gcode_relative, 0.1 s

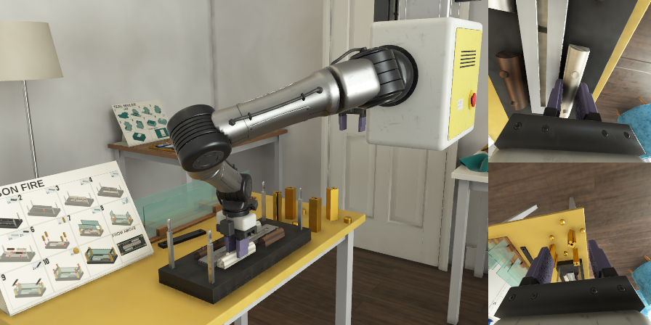R 340 -360 1109, 0 0 -100, -100 1 0, 60. L 375 272 870, 0 -1 -100, -100 1 0, 24. Base. Camera -319 1151 1369, 59 -78 -23, -80 -60 -3

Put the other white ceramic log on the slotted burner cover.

T2 G91 G1 X0.0 Y0.0 Z0.0 A0.0 B0.0 C0.0 S0.4
